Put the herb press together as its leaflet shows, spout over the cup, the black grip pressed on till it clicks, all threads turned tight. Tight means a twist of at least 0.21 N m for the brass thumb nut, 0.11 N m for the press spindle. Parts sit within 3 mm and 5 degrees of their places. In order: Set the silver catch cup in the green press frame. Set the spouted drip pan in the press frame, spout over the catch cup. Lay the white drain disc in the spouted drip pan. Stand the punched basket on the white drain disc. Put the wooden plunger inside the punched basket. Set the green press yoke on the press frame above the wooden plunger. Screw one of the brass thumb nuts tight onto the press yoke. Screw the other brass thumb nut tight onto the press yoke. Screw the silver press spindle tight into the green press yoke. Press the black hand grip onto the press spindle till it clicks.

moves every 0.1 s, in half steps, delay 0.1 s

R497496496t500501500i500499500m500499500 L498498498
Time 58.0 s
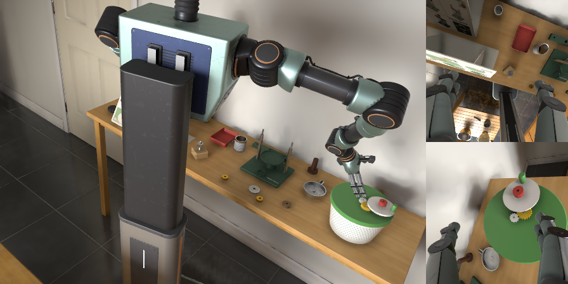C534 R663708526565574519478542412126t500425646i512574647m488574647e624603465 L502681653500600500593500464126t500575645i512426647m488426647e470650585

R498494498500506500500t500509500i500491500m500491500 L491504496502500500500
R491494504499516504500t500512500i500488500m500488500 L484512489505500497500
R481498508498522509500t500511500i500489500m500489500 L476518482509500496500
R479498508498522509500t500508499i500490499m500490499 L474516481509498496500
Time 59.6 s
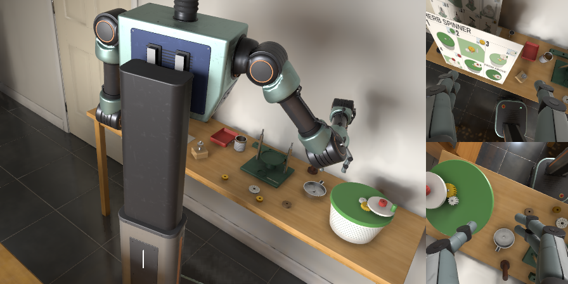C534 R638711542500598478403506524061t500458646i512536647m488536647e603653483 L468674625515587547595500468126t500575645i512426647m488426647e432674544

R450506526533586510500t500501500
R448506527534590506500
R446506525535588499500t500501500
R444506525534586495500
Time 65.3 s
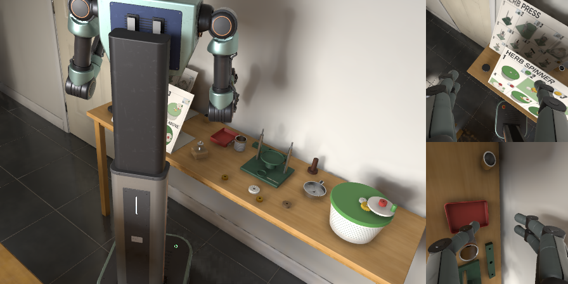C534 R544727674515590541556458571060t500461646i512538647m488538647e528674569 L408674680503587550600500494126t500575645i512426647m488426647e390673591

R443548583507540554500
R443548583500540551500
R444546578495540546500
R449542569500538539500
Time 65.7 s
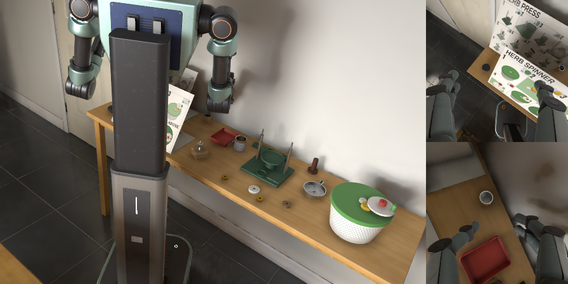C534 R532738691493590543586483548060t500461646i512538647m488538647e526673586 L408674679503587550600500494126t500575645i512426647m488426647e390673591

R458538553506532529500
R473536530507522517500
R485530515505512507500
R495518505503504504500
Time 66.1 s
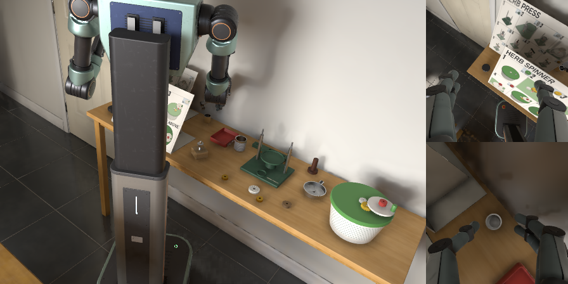C534 R524746702486587547596499529060t500461646i512538647m488538647e524670599 L408674679503587550600500494126t500575645i512426647m488426647e390673591

hold
R502500498
hold
hold
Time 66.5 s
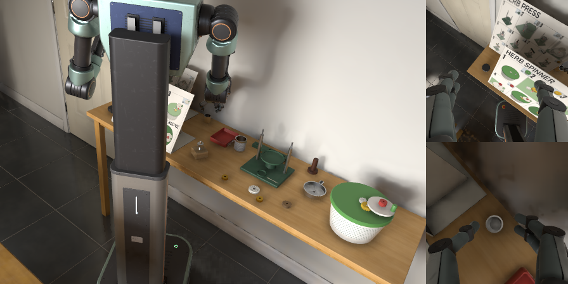C534 R523748703486587548596500528060t500461646i512538647m488538647e524670601 L408674679503587550600500494126t500575645i512426647m488426647e390673591

hold
hold
R502498498
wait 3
R494524499t500505500i500495500m500495500
R486552503
R488560502t500505500i500495500m500495500
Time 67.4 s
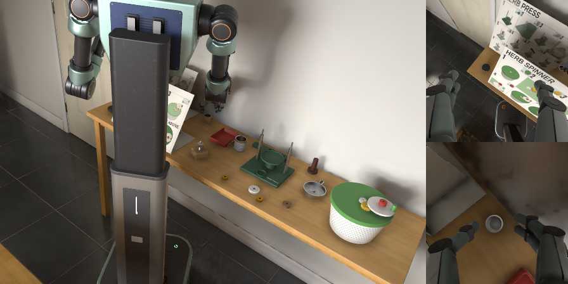C534 R524749703486587548596500528060t500461646i512538647m488538647e524669601 L408674679503587550600500494126t500575645i512426647m488426647e390673591

R496548501t500505500i500495500m500495500
R500528498t500505500i500495500m500495500
Rt500505500i500495500m500495500
Rt500506500i500494500m500494500
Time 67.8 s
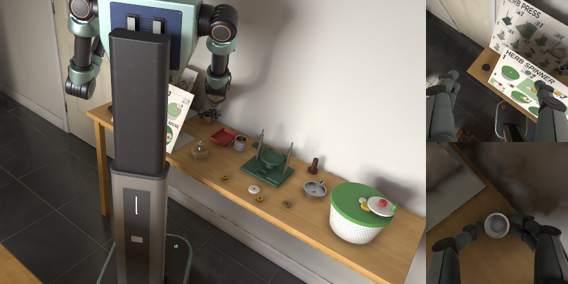C534 R522761703486587548596500528047t500468646i512532647m488532647e524666609 L408674680503587550600500494126t500575645i512426647m488426647e390673591

Rt500506500i500494500m500494500
Rt500506500i500494500m500494500
Rt500506500i500494500m500494500
Rt500501500i500499500m500494500
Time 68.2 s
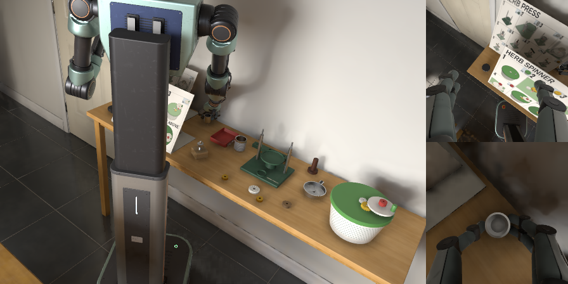C534 R522761703486587548596500528035t500474646i512526647m488525647e524666609 L408673679503587550600500494126t500575645i512426647m488426647e390673591

Rt500505499i500496499m500497499
Rt500511496i500492497m500493497
Rt500518494i500487496m500489496
Rt500518493i500487496m500488496
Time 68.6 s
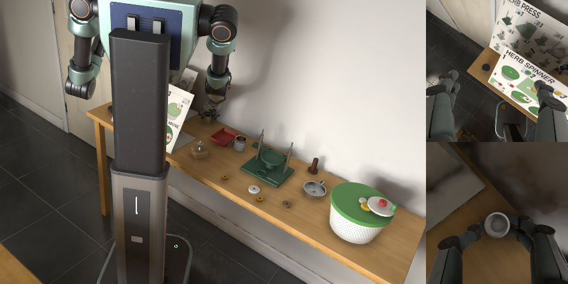C534 R522761703486587548596500528032t500475646i512524647m488524647e524666609 L408674679503587550600500494126t500575645i512426647m488426647e390673591

Ri500487496m500488496
Ri500486496
Rm500487496
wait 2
R504474487
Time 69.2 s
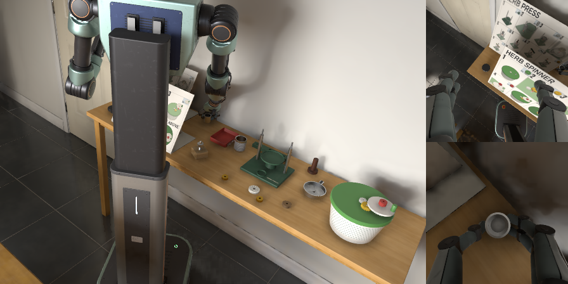C534 R522761703486587548596500528030t500476645i512524647m488523646e524666609 L408674679503587550600500494126t500575645i512426647m488426647e390673591

R507450474500504500500
R516448448500510498500
R524458424502516500500
R528466405500520500500
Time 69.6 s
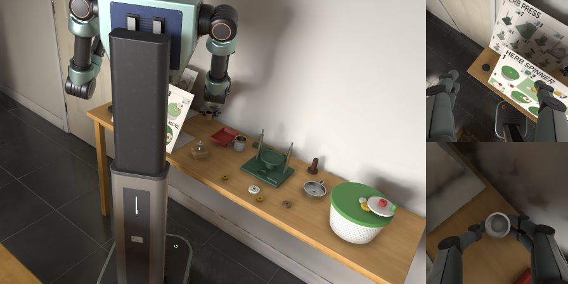C534 R523753698488587548597500525030t500476645i512524647m488523646e523671597 L408674680503587550600500494126t500575645i512426647m488426647e390673591

R532470394500524500500
R533472389500526500500
R535472389500524500500
R535472389500524500500
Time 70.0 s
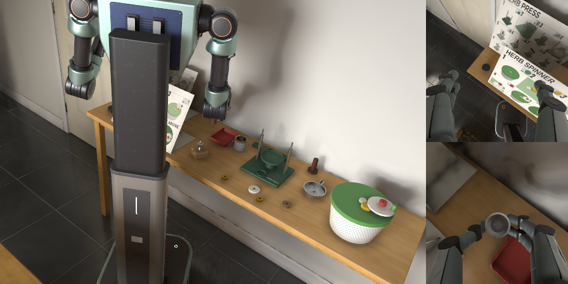C534 R530747677496587549600500509030t500476645i512524647m488523646e523674572 L408674679503587550600500494126t500575645i512426647m488426647e390673591

R535472389502526500500
R533472389502526500500
R533472389500524500500
R531474392500524500500
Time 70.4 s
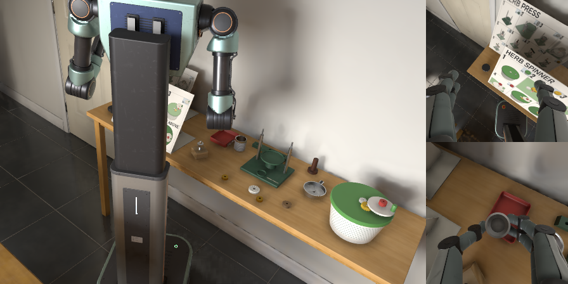C534 R538741653505586550600500490030t500476645i512524647m488523646e527670548 L408674679503587550600500494126t500575645i512426647m488426647e390673591

R530474396500522500500
R527476409500520500500
R523480422500518500500
R516488446500512500500
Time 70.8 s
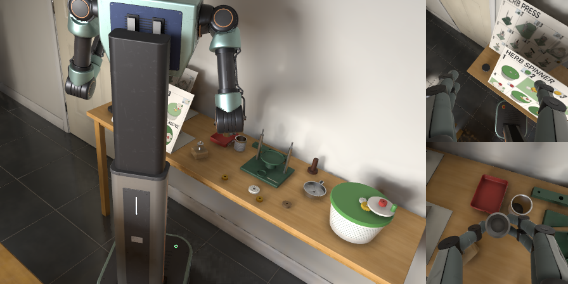C534 R544736632513587548597500475030t500476645i512524647m488523646e535659528 L408673679503587550600500494126t500575645i512426647m488426647e390673591

R507494474500506500500
hold
hold
hold
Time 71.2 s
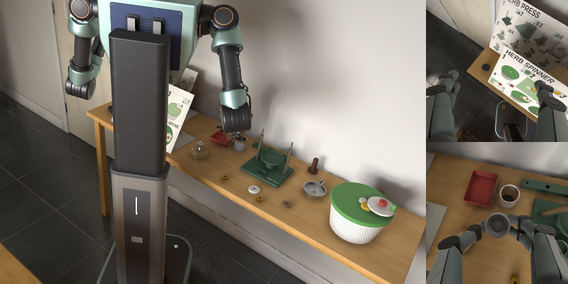C534 R546734625515587548595500469030t500476645i512524647m488523646e538654523 L408673679503587550600500494126t500575645i512426647m488426647e390673591

hold
hold
R500500500
hold
hold
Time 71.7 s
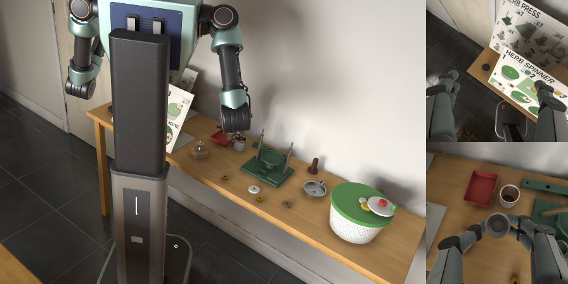C534 R546734625516587548595500469030t500476645i512524647m488523646e537655523 L408673679503587550600500494126t500575645i512426647m488426647e390673591

hold
B501500497
B504498488
B509496474
B514493460
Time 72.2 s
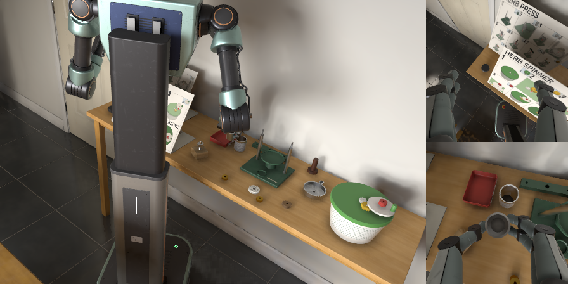C534 R547734624516587547595500468030t500476645i512524647m488523646e537655523 L409673680504587550600500492126t500575645i512426647m488426647e391673593

B518491447
B521490437
B524488429
R502500500 B525488427
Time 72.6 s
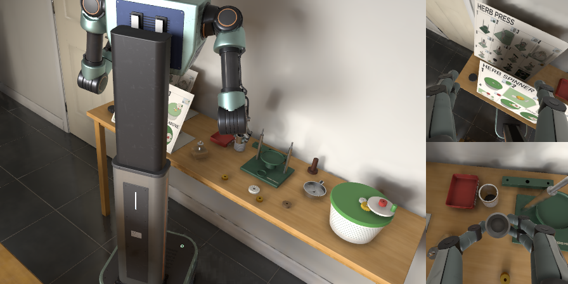C534 R560734617523587545589500454030t500476645i512524647m488523646e535655518 L431673693511587549597500478126t500575645i512426647m488426647e400673609

B525487424
B524488426
B522488432
B519490442
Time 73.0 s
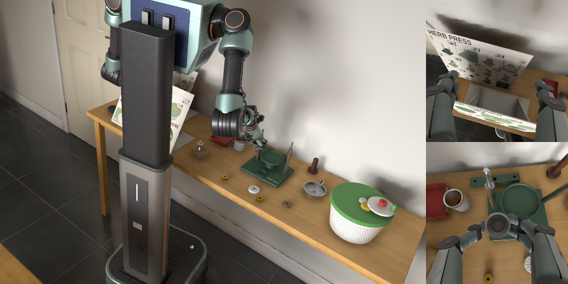C534 R576734604532587538577500436030t500476645i512524647m488523646e530655513 L468674706521587545590500457126t500575645i512426647m488426647e419673631

B515492453
B512495465
B507497479
hold
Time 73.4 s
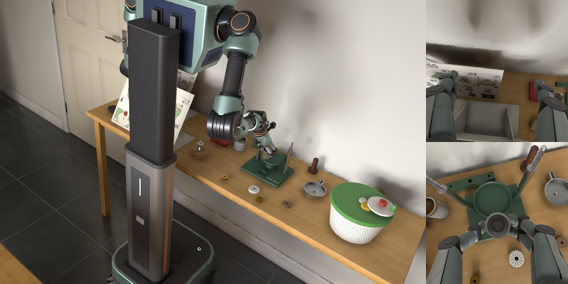C534 R586734593537587533567500426030t500476645i512524647m488523646e527655509 L493673710527587541583500444126t500575645i512426647m488426647e434673642

hold
hold
hold
hold
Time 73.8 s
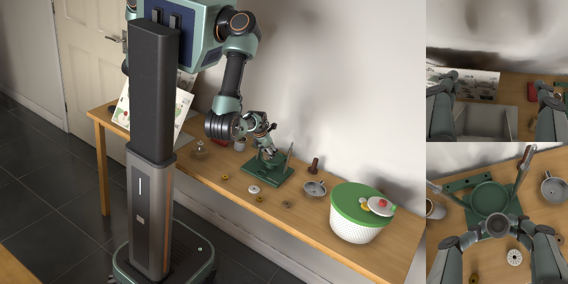C534 R586734592538587533566500425030t500476645i512524647m488523646e526655509 L495673710528587541582500443126t500575645i512426647m488426647e435673643

hold
R498528500500506500500
R494556499500510500500
R492568500500512500500
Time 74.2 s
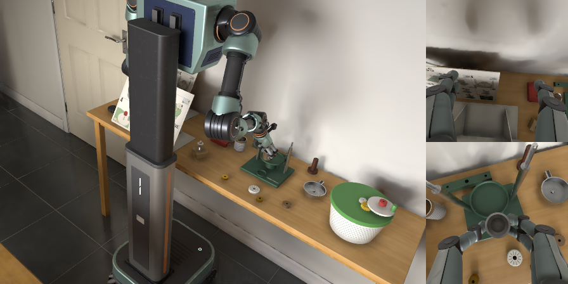C534 R586736592538587532565500424030t500476645i512524647m488523646e525656511 L495673710528587541582500443126t500575645i512426647m488426647e435673643

R492566500500512500500
R494556501
R498540500500504500500
R500520498
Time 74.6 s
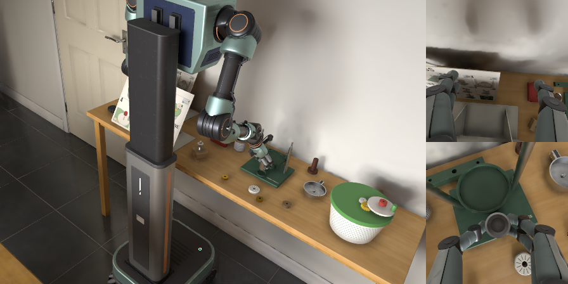C534 R585749592540587529559500419030t500476645i512524647m488523646e521661519 L495673710528587541582500443126t500575645i512426647m488426647e435673643

R500506498
hold
hold
R498498498
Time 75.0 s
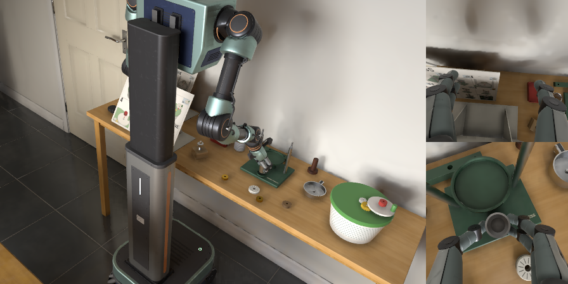C534 R585753592541587529558500419030t500476645i512524647m488523646e521661521 L495673710528587541582500443126t500575645i512426647m488426647e435673643

hold
hold
R498498498
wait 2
R500498498
hold
R500500500
R500506500498500500500
R498510502
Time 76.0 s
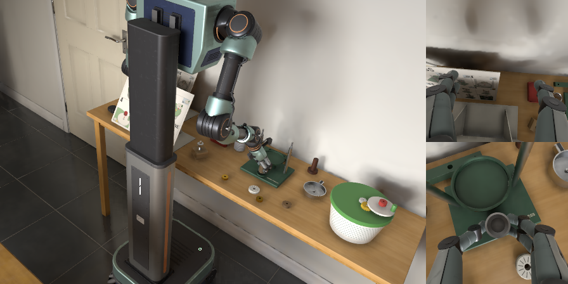C534 R585753592541587529558500419030t500476645i512524647m488523646e521661520 L495673710528587541582500443126t500575645i512426647m488426647e435673643

R498510500498498498500
R500510500
R500510500
R500510500
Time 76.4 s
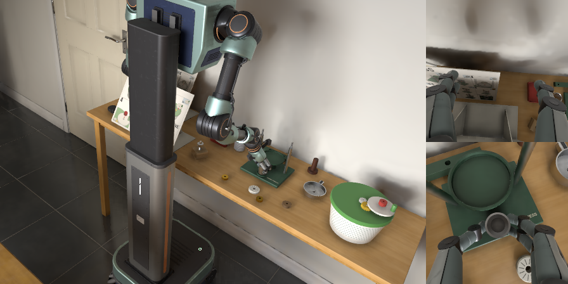C534 R585756592541587528559498419030t500476645i512524647m488523646e521662522 L495673710528587541582500443126t500575645i512426647m488426647e435673643

R500510498
R500508498
R500498498
hold
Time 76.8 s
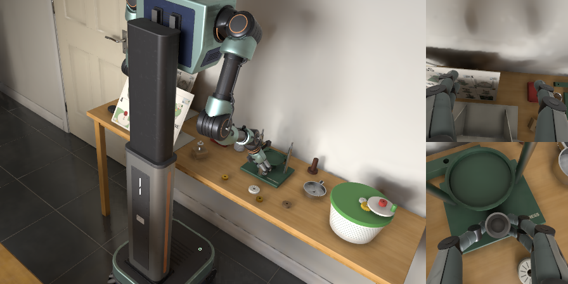C534 R585757593541587528559498419030t500476645i512524647m488523646e521663523 L495673710528587541582500443126t500575645i512426647m488426647e435673643

R500500498
hold
hold
hold
Rt500514496i500488496m500489497
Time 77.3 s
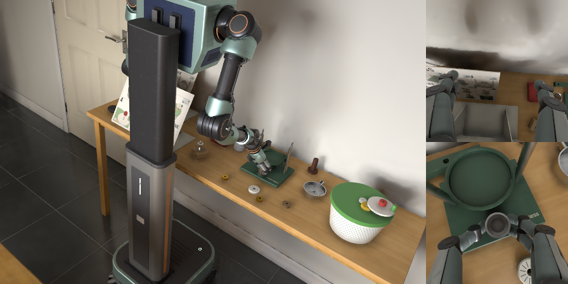C534 R585757592541587528559498419030t500476645i512524647m488523646e521663523 L495673710528587541582500443126t500575645i512426647m488426647e435673643

Rt500506499i500495499m500496499
Rt500499500i500501500m500501500
Rt500498500i500502500m500502500
Rt500497500i500503500m500503500
R500498498t500497500i500504500m500504500
Rt500490500i500510500m500510500
Rt500482500i500517500m500518500
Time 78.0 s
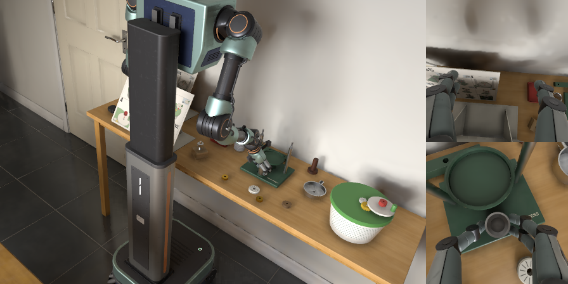C534 R585757592541587528559498419038t500472646i512528647m488527647e521663523 L495673710528587541582500443126t500575645i512426647m488426647e435673643

Rt500476500i500523500m500524500
Rt500473500i500527500m500528500
Rt500475500i500527499m500528500
Rt500482500i500519499
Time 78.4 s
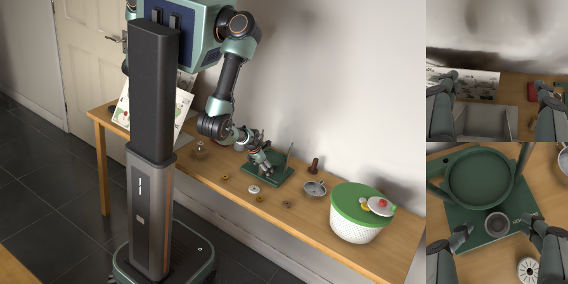C534 R585757592541587528559498419091t500446646i512554648m488553647e521663523 L495673710528587541582500443126t500575645i512426647m488426647e435673643

Rt500488499
hold
hold
Rt500499500
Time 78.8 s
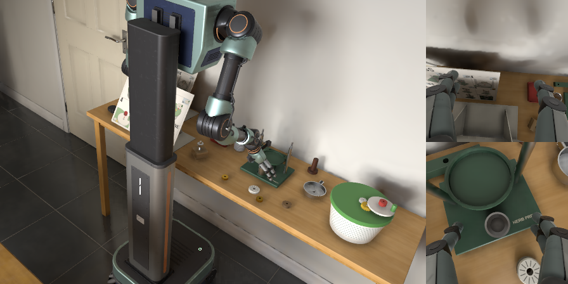C534 R585757592541587528559498419120t500431645i512568647m488568647e521663523 L495673710528587541582500443126t500575645i512426647m488426647e435673643

hold
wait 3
R498496498
R501472494498502502500
R505442483498506502500
